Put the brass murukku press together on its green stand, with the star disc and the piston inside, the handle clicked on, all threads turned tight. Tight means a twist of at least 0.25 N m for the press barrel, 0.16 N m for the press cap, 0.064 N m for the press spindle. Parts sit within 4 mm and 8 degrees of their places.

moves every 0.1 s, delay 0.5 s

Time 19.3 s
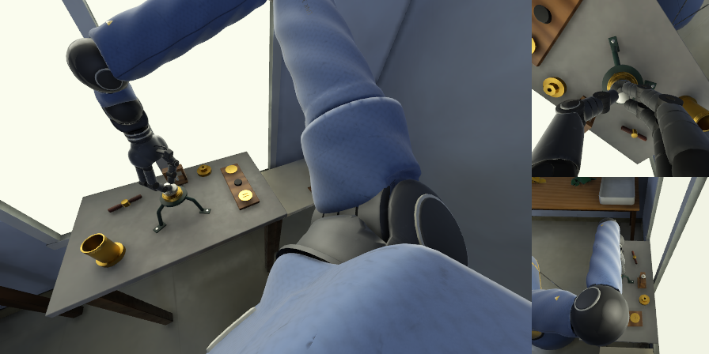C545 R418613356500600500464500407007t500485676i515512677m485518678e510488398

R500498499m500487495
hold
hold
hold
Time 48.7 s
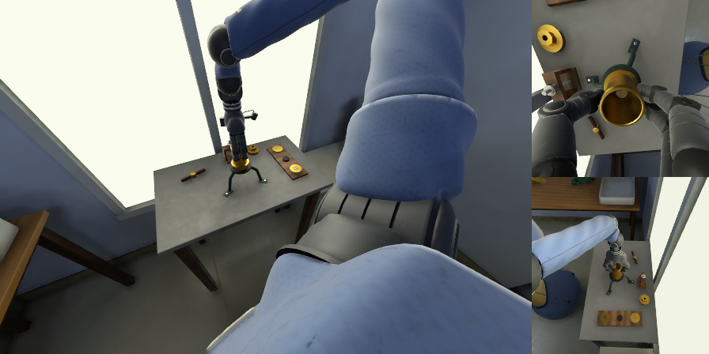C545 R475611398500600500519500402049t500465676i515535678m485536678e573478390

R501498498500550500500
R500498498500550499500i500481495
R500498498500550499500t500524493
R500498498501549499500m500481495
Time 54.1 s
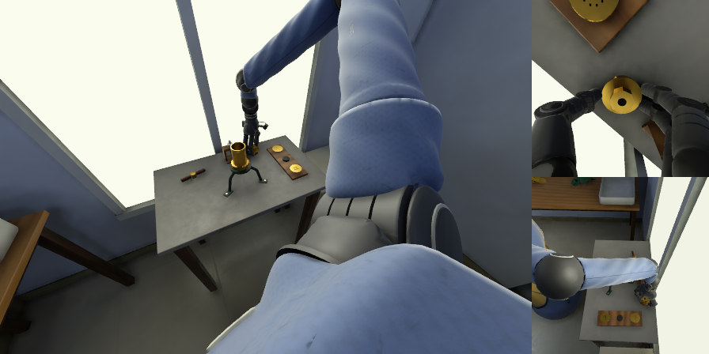C545 R484648454500600500468500405060t500459677i515542678m485542678e557494403

R500495499m500482497
R500490499
R500481498501499501500
R499473496501498501500
R498465491500493500500
R497461485500483499500
R496458480500471499500
R496458476500459500500
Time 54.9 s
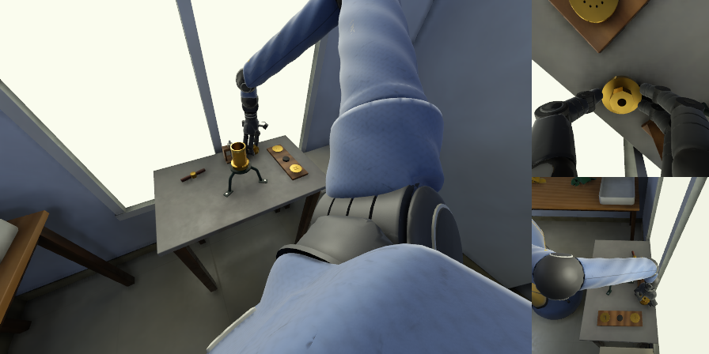C545 R484646453500600500468500405059t500459676i515541678m485541678e558493402

R495459473499450500500
R496461470499445500500
R495462469500443500500
R495463468500443500500
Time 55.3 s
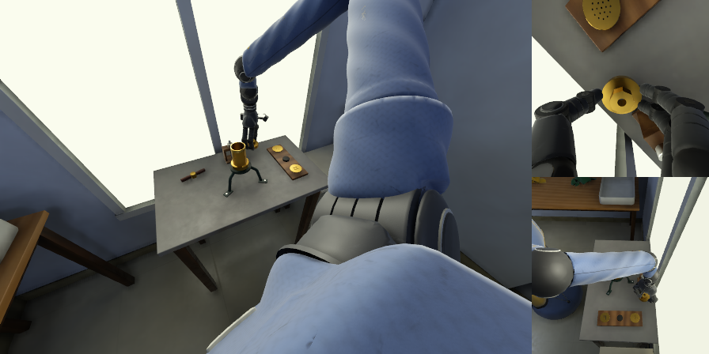C545 R483634450500600501480501402059t500459676i515541678m485541678e561485397

R494464466499443499500
R494465466499443499500
R494466466499444500500
R494467465500445500500e499475471
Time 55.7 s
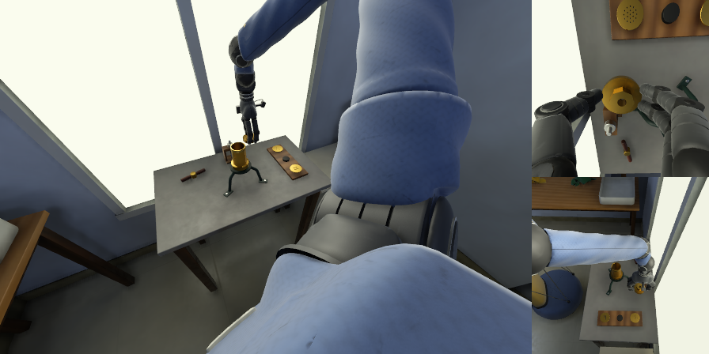C545 R482618440500600500546501411059t500459676i515541678m485541678e560469387

R494470464499446500500e507484478
R494472463499446500500e513490484
R494478463499446500500e519499494
R493486462499447500500e528516512
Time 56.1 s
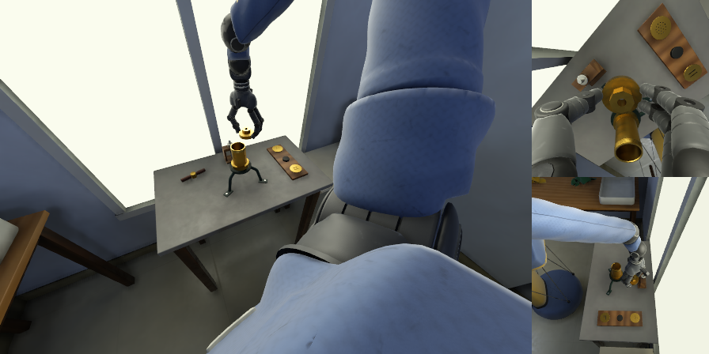C545 R480604426500600501597500475059t500459676i515541678m485541678e557453373

R493497465499450500500e533534530
R496510476499457500500e527543541
R498517486499467500500e517542539
R498516493499481500500e506527526
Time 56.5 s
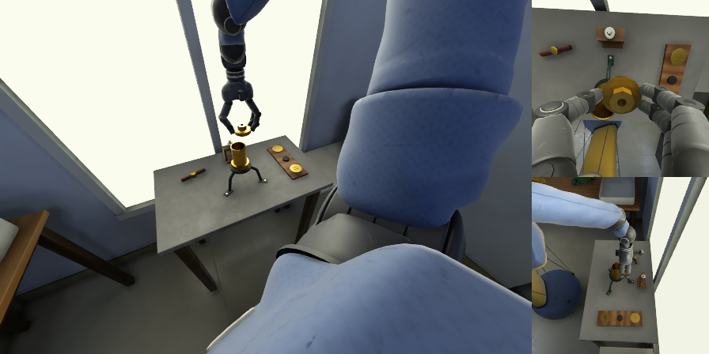C545 R477591412500600501586500551059t500459676i515541678m485541678e560444362

R499511495500491500500e500514513
R500503497500497500500
hold
R500498499500500500500
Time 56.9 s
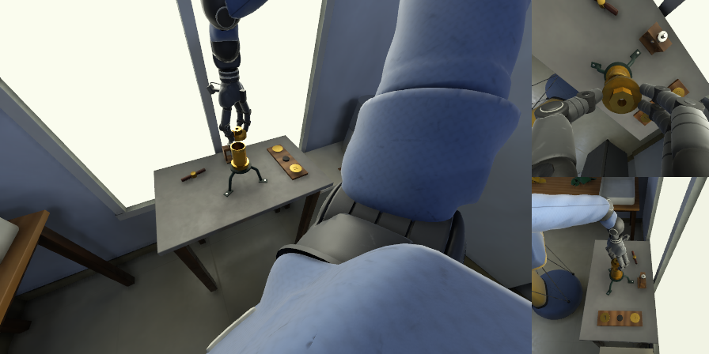C545 R475590399500600501531499595059t500460676i515541678m485541678e572454371

hold
hold
R499500499
R499502499
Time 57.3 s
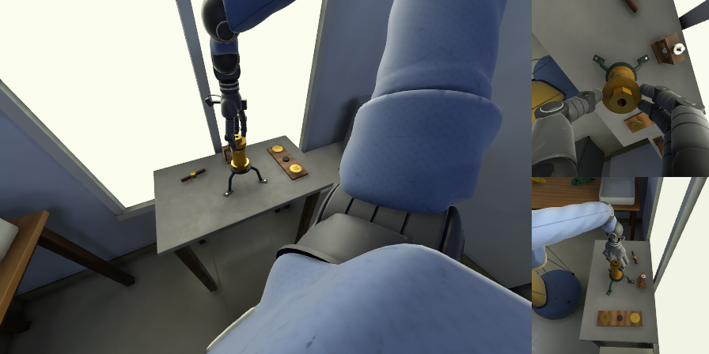C545 R475596397500600500512500599059t500459676i515541678m485541678e573461377

R499503499
R500502499
R500501499
R500501499
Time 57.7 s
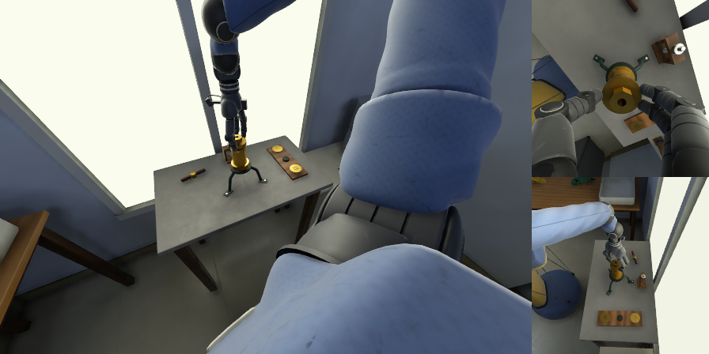C545 R475596397500600500512500599059t500460676i515541678m485541678e573461377

R500502498
R500502498
R500502498
R500502499
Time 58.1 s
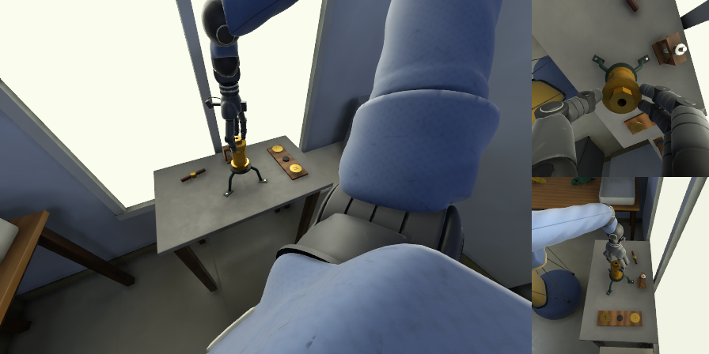C545 R474598397500600500512500599059t500460676i515541678m485541678e572462378

R500503499
R500498499
hold
hold
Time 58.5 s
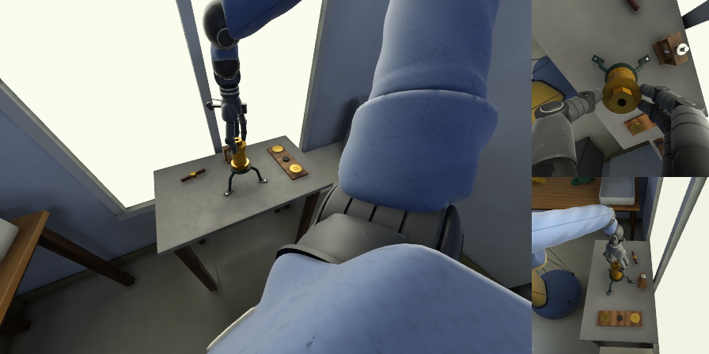C545 R474600397500600500512500599059t500459676i515541678m485541678e571462379

hold
hold
hold
R500498499500511500500
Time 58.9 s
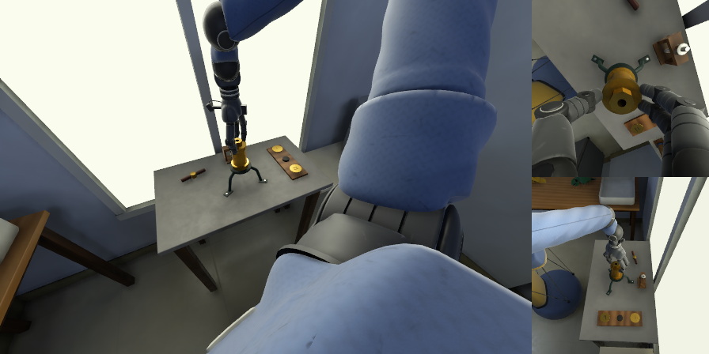C545 R474600397500600500512500599059t500459676i515540678m485541678e571463379

R500498499500524500500
R500498499500536500500
R499498499500544500500
R499498499500548500500
R499498499500549500500
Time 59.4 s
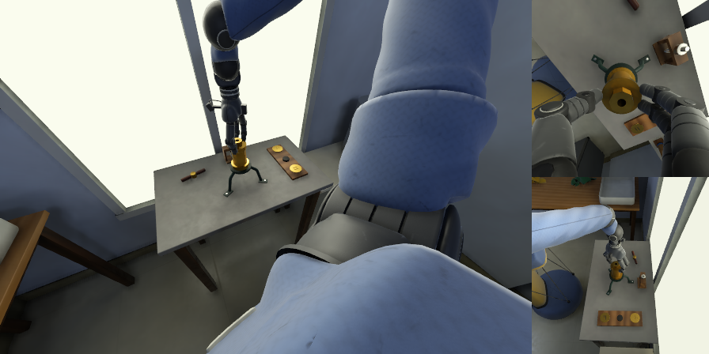C545 R474600397500600500514500599059t500459676i515540678m485541678e571463379

R499498499500549500500e505513509
R499498499501549500500
R500498499501549500500
R499498498500548500500
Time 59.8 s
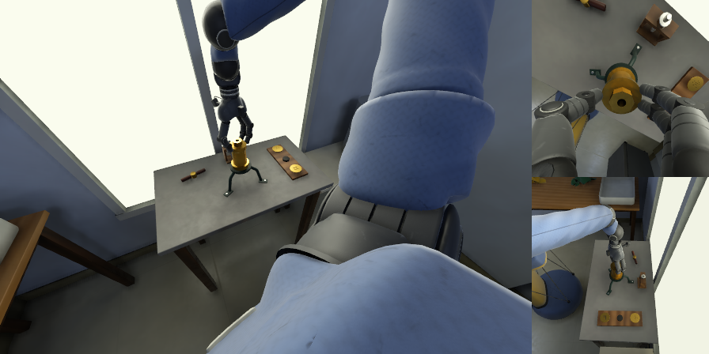C545 R474600397500600500564500577059t500459676i515540678m485541678e572465380

R499498499500549500500
R500498499500549500500e505513508
R500498499501549500500e509520513
R500498499501549500500
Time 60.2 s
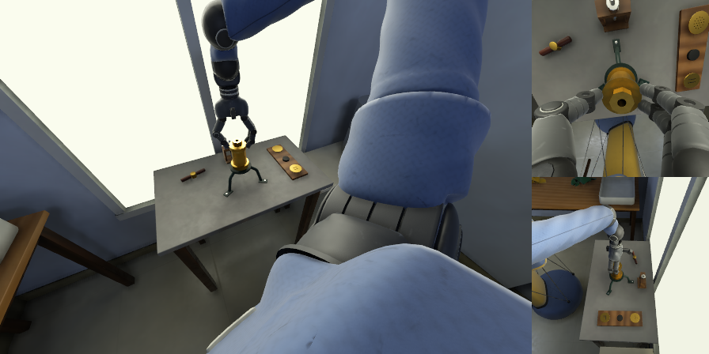C545 R474600398500600500599500517059t500460676i515541678m485541678e573468383

R500498499500549500500
R499498498500549500500e505512506
R499498498500550500500
R500498499501549500500
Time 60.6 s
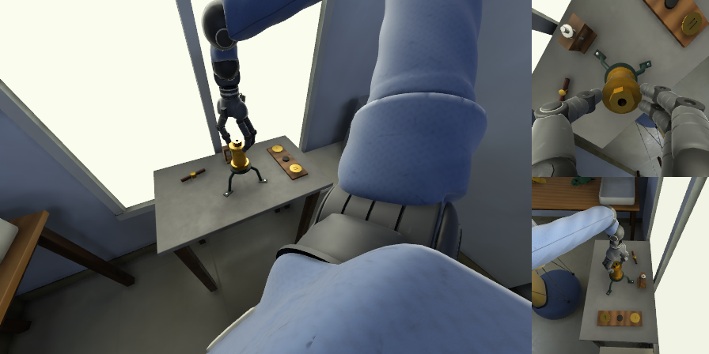C545 R474600398500600500586500448059t500460676i515541678m485541678e575471385

R500498498501549500500
R499498498500549500500
R499498498500549500500e504511507
R500498498500549500500
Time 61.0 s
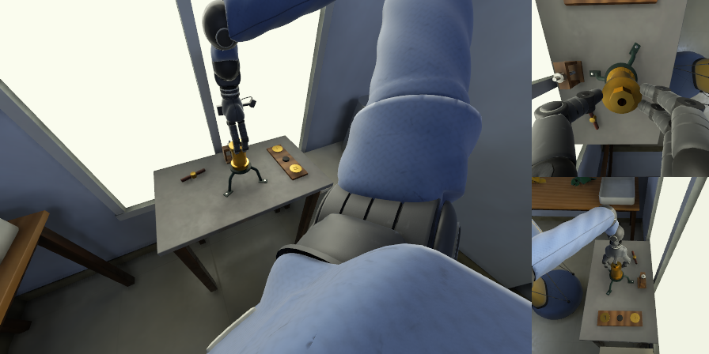C545 R474600398500600500531500405059t500460676i515541678m485541678e577477388

R499498498500549500500
R499498498501549500500
R499498498501549500500
R499498498500549500500e503510505
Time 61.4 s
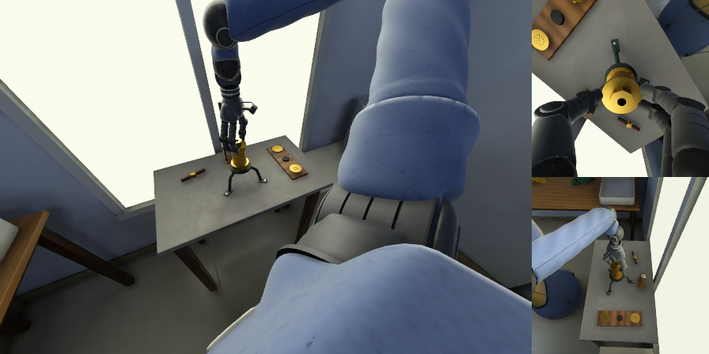C545 R475600398500600500461500408059t500459676i515541678m485541678e578479390

R499498498500549500500
R499498499500549500500
R499498498500549500500
R499498498500548500500
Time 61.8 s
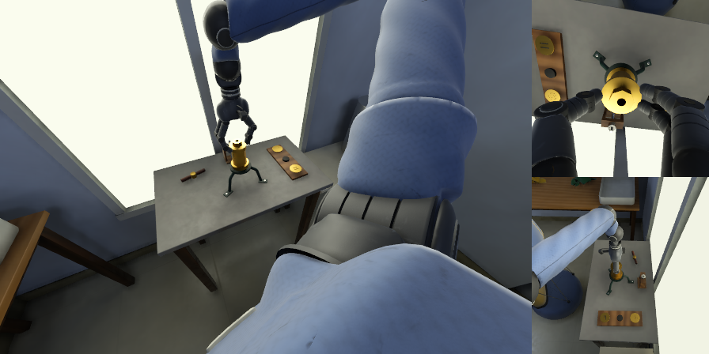C545 R475601398500600500410500456059t500459676i515541678m485541678e579482391

R499498499500546500500
R499498499500539499500
R499498499500530499500
R499498499500518500500
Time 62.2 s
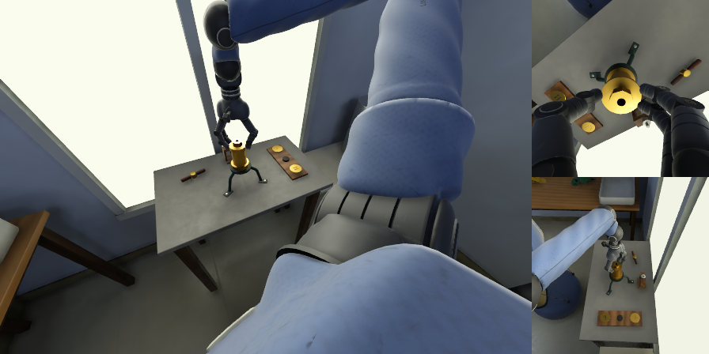C545 R475601397500600500403500526059t500459676i515540678m485541678e580484393

hold
R500498499
hold
R500499499t500521495i500485498m500484497
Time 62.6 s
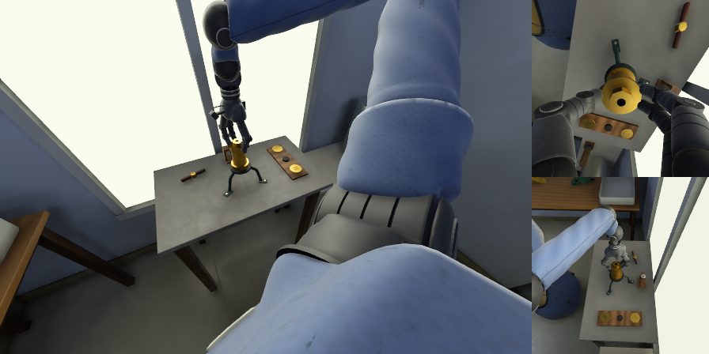C545 R475601397500600500436500577059t500459676i515540678m485541678e580485393

Rt500510498i500493499m500493499
R500498499t500499500i500501500m500501500
Rt500498500i500502500m500502500
R500498498500499500500t500498500i500503500m500503500
R500498498500490500500t500497500i500504500m500504500
R500498499500479500500t500495500i500505500m500505500
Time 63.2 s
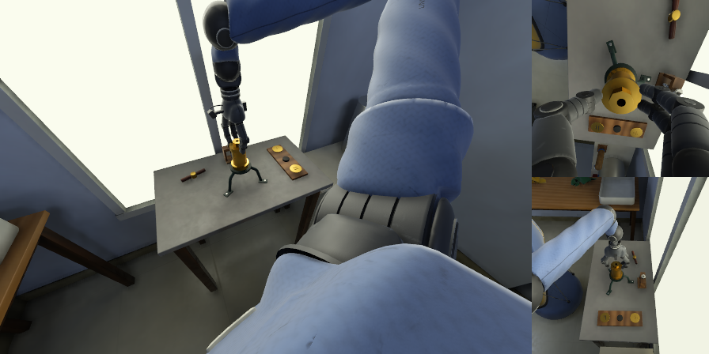C545 R475601397500600500445500583060t500459676i515540678m485541678e580486393

R500498499500467500500e496483490
R501499499500457500500
R500497499501452500500
R501498499500451500500
R501499500500451500500
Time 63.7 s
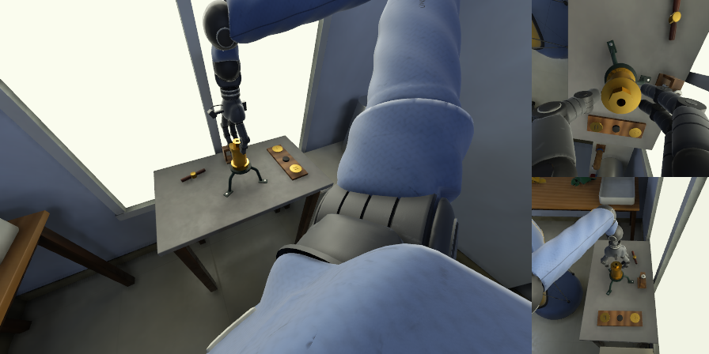C545 R475601397500600500440500580066t500455676i515544678m485544678e580485393

R500499500500451500500
R499498499500451500500
R499498499500451500500e500500500
R500499499500453500500e502505503
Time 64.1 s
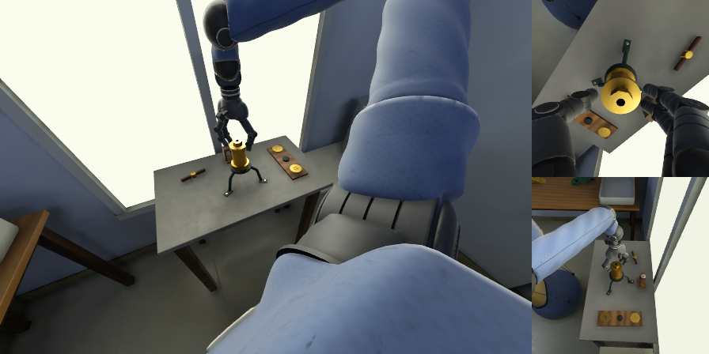C545 R475600397500600500406500535073t500451676i515547678m485547678e578479390

R500499499500453500500
R499498499500452500500
R499498499500451500500
R499498499500451500500
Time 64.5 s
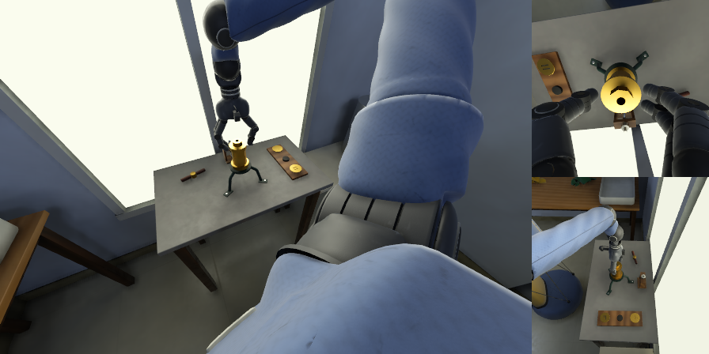C545 R475601398500600500406500465074t500451676i515547678m485547678e577475387

R500499499500452500500e500498499
R499499498500452501500
R499499498500451501500
R499498498500451500500
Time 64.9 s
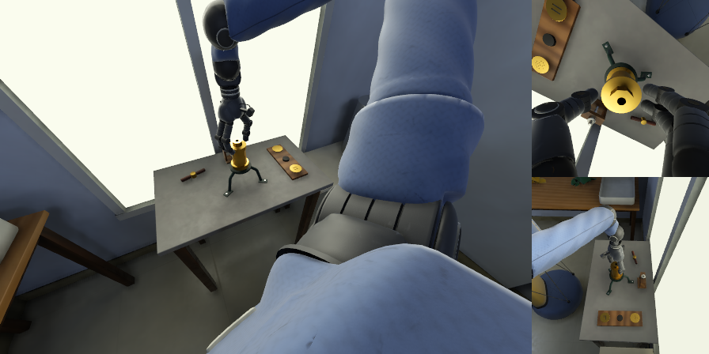C545 R474601398500600500451500413074t500451676i515547678m485547678e576474387

R499498498500451500500
R500498498500451500500
R500498498500456500500
R500498498500462501500
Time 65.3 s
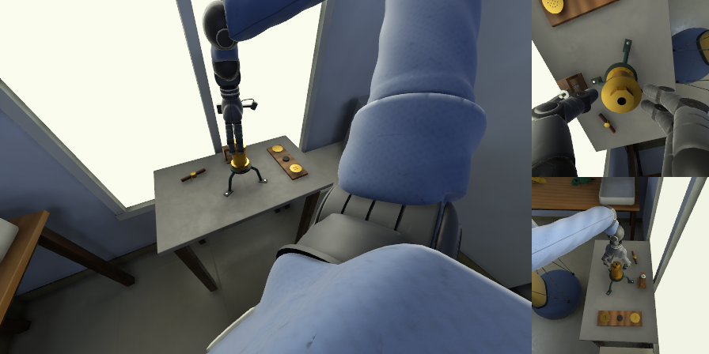C545 R474601398500600500520500402074t500451676i515547678m485547678e575472385

R500499498500476501500
R500499499500490500500
hold
hold
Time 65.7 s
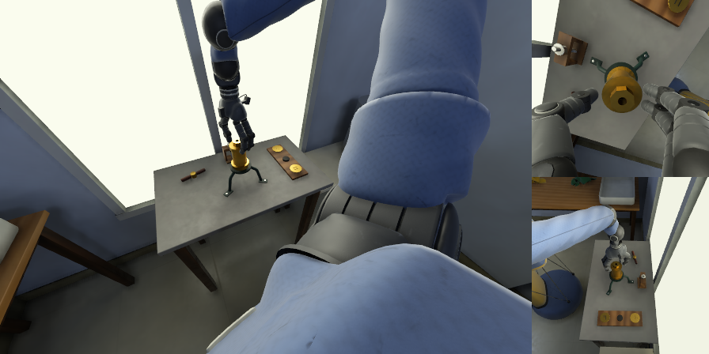C545 R474601398500600500579500439074t500451676i515547678m485547678e573468383

R500498498
hold
hold
R500498498
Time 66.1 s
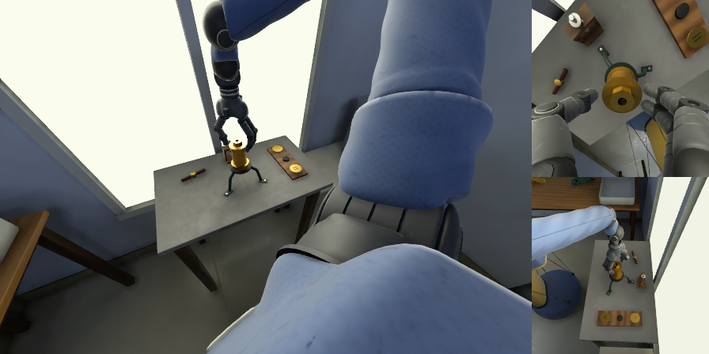C545 R474601398500600500596500472074t500451676i515547678m485547678e572466382

hold
R500499498
R500499498
hold
Rt500507500i500493500m500493500
Rt500502500i500499500m500499500
R500499498t500509499i500494499m500493499
R500499499501501500500t500505500i500495500m500495500
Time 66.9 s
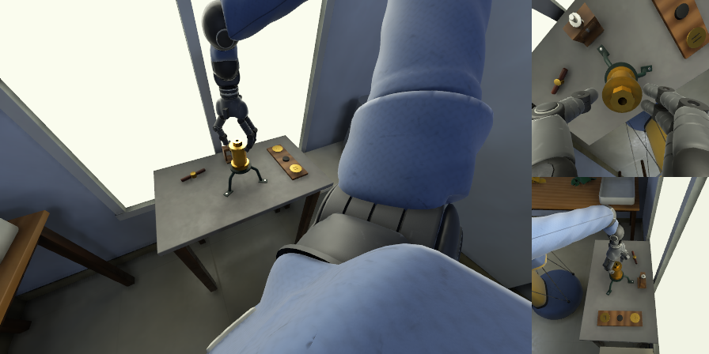C545 R474601398500600500596500472074t500451676i515547678m485547678e572466382

R500499499501504500500
R500499499500511500500t500504500m500496500e504508506
R500499499500520500500t500514497i500490498m500489498
R500499499500531500500t500523494i500483497m500482496
R501499499500540500500t500524493i500481496m500481496
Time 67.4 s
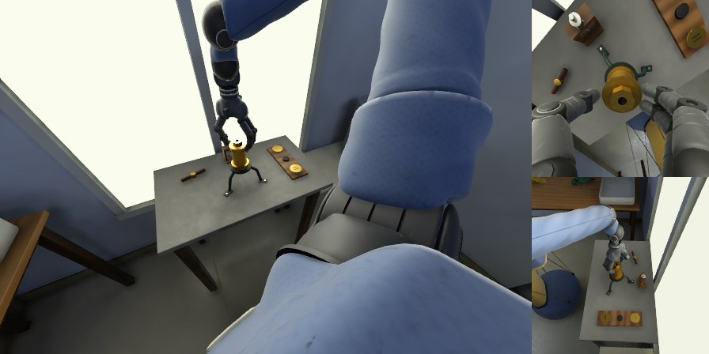C545 R474601398500600500596500472065t500456676i515544678m485544678e572466382

R501499499500546500500t500525493i500480496m500480496
R501499499501549500500
R501499499501550500500
R501499498500550500500e508519512
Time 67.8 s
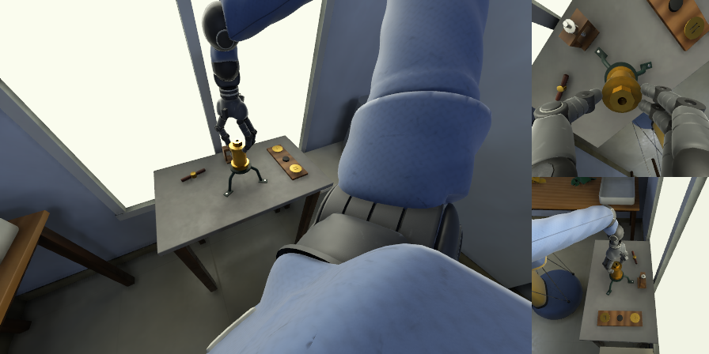C545 R474601398500600500590500457060t500459676i515542678m485541678e573467383

R501499498500549500500
R501499498500549500500e506516509
R501498497500550500500
R501499497500550500500
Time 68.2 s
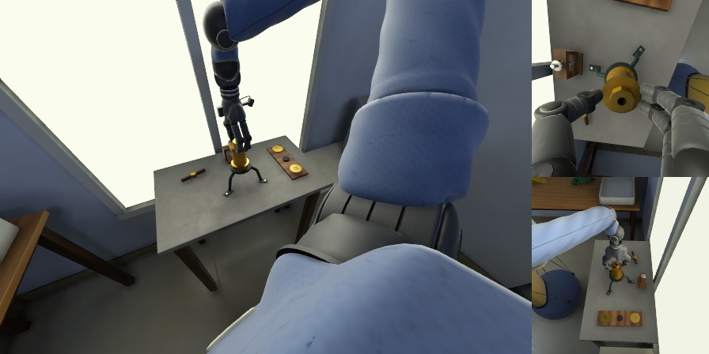C545 R474601398500600500547500412058t500460676i515541677m485540678e574470384

R501499497500549499500
R500498497500549499500e502510506
R500499497500549500500
R500499497500549500500
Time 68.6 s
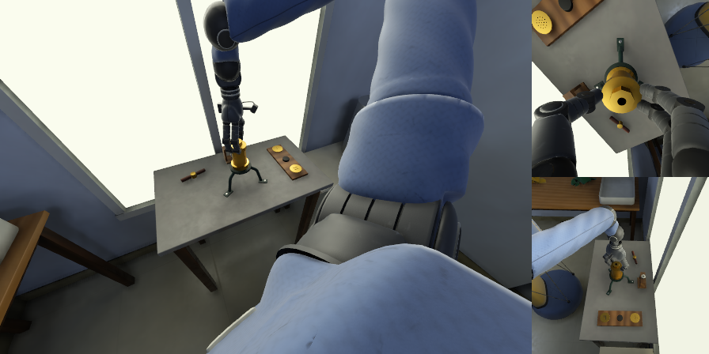C545 R474601398500600500477500403058t500460676i515540677m485540678e577476388

R500498496500550500500
R500499496500550499500
R499499496500549500500e502510506
R499499496500548500500e502510506
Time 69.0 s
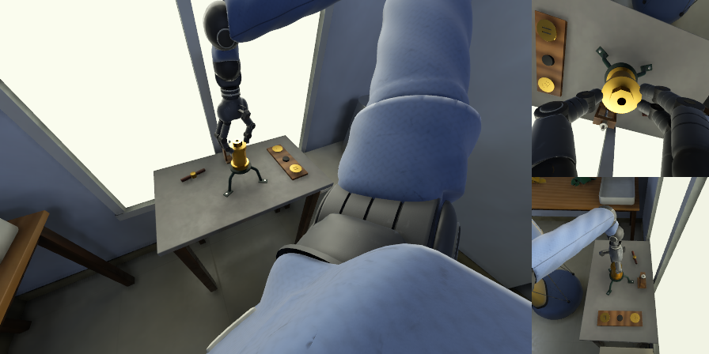C545 R475601398500600500419500442058t500460676i515540677m485540678e578479389

R499499497500547500500e502508505
R499499497500544499500
R498499497500535500500
R498498497500524500500
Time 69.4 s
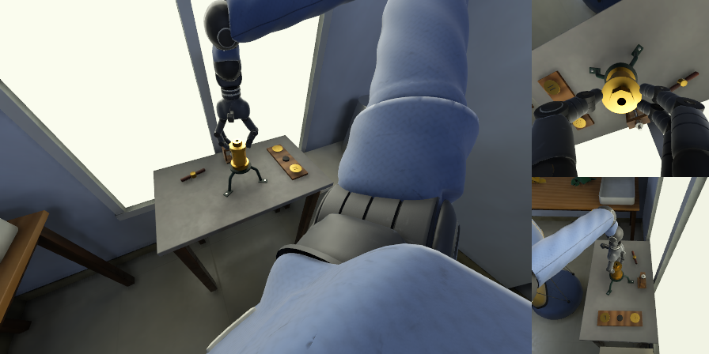C545 R475601397500600500401500510058t500460676i515540677m485540678e579481390

R499498497500512500500
hold
hold
Rt500523494i500483497m500483497
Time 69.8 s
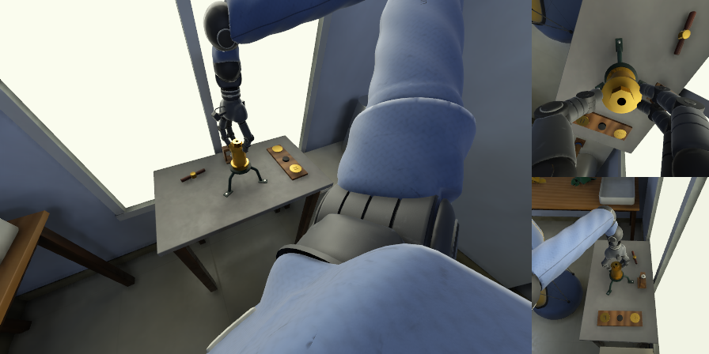C545 R475601397500600500429500571058t500460676i515540677m485540678e579483392

Rt500510498i500492499m500492499
R499497498500498500500t500499500i500501500m500501500
R499498498500496500500t500498500i500501500m500501500
R499498498499487500500t500497500i500502500m500502500
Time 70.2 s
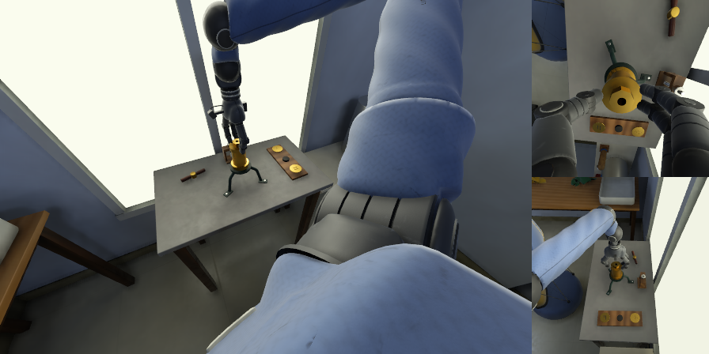C545 R475601397500600501447499585058t500460676i515540678m485540678e579484392

R499498498499475500500t500497500i500503500m500503500e502503501
R500498499500463500500t500494500i500506500m500506500
R501499499500454500500i500504500
R501498499500451500500m500503500e498490494
R501499499500451500500
R500498499500452500500
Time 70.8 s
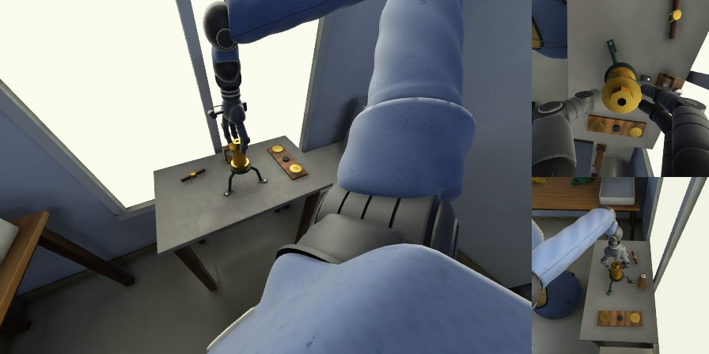C545 R475601397500600500441500581063t500457676i515543678m485542678e579483392

R500498500500452500500
R500498500500451500500
R500499499500451501500
R499498499500452501500
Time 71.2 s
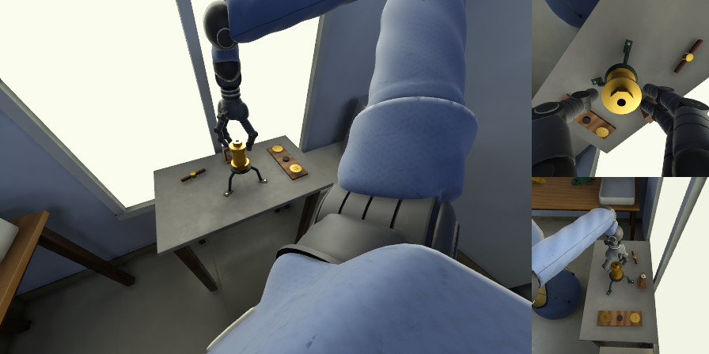C545 R475601397500600500405500532073t500452676i515547678m485548678e579481390

R499498499500451500500e498497499
R499499499500451500500
R499499499500451500500
R500498499501452500500
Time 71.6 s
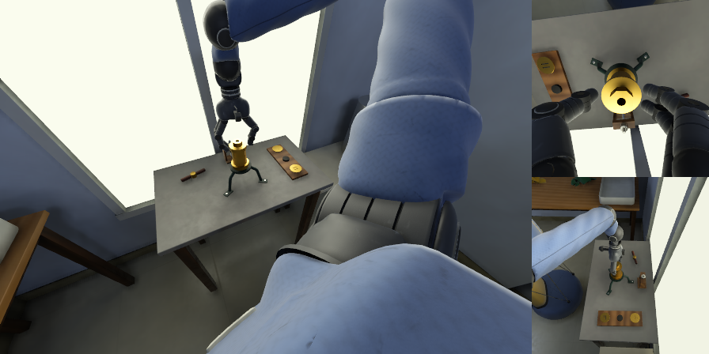C545 R475601398500600500407500462074t500451676i515547678m485548678e578477388

R500498499501451500500
R499499498500450500500
R499498498500450500500
R499498498500450501500e499497498
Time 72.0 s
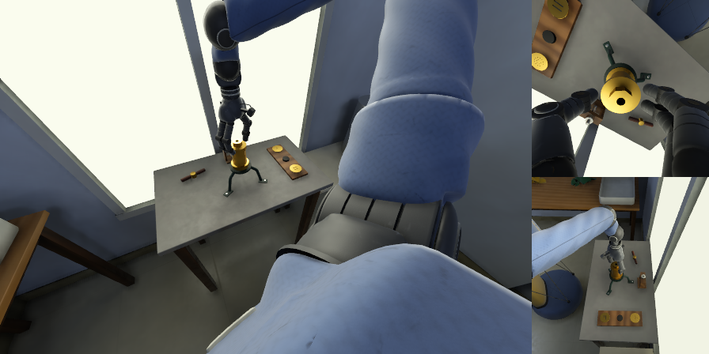C545 R475601398500600500455500411074t500451676i515547678m485548678e577475387

R500498498500449501500
R500499498500452500500
R499499498500458500500
R499498498500469500500
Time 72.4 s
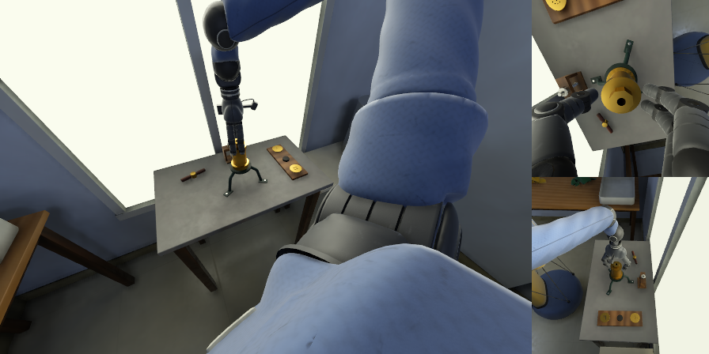C545 R474601398500600500524500403074t500451676i515547678m485548678e575471385

R500498499500485500500
R500499499500496500500
R500499499
hold
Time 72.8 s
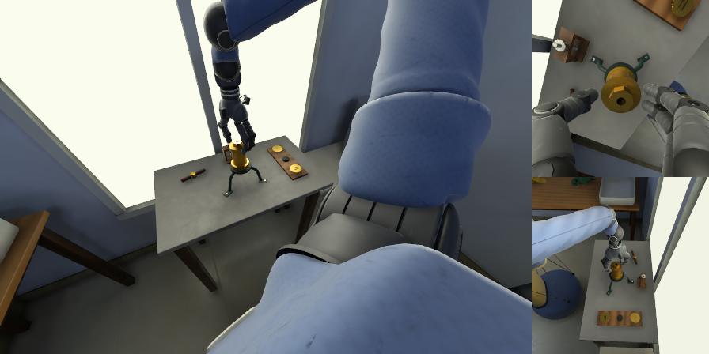C545 R474601398500600500582500443074t500451676i515547678m485548678e573468383

R500498498t500508500i500493500m500492500
R500499498t500502500i500499500m500498500
Rt500509499i500493499m500493499
R500499498500501500500t500505500i500495500m500495500
